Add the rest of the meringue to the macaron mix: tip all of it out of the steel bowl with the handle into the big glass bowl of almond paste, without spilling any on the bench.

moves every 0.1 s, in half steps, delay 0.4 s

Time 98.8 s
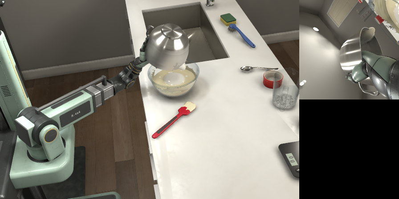C539 R479723616508402519600507495000t515544623i517559624m503559624r488556618e430767593

R498468498
R494474497
R496524497
R498552498
R500532500
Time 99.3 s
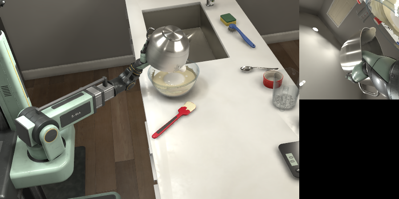C539 R479720616508402519600507495000t515544623i517559624m503559624r488555618e430765593

hold
hold
hold
R496492497
hold
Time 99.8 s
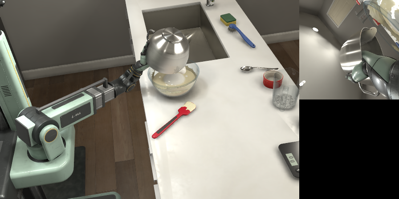C539 R479725616508402519600507495000t515544623i517559624m503559624r488556618e430769593

R496490497
hold
hold
hold
hold
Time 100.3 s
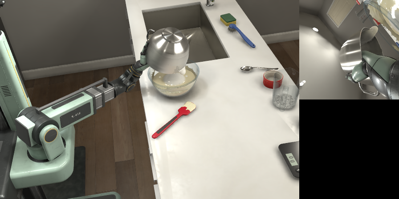C539 R479725616508402519600507495000t515544623i517559624m503559624r488556618e430769593

hold
hold
hold
hold
hold
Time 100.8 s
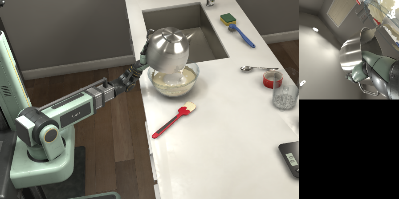C539 R479725616508402519600507495000t515544623i517559624m503559624r488556618e430769593

hold
hold
hold
hold
hold
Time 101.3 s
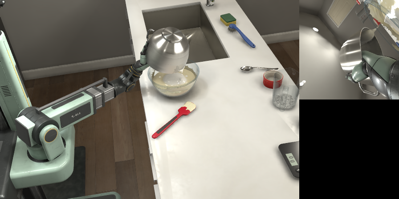C539 R479725616508402519600507495000t515544623i517559624m503559624r488556618e430769593

hold
hold
hold
hold
hold
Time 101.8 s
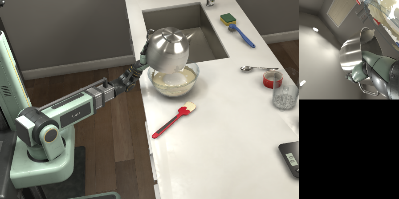C539 R479725616508402519600507495000t515544623i517559624m503559624r488556618e430769593

hold
hold
hold
Rt499526486m501494497r499500500
hold
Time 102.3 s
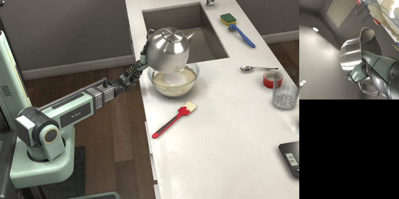C539 R479725616508402519600507495000t515544623i517559624m503559624r488556618e430769593

hold
hold
hold
hold
R496450497
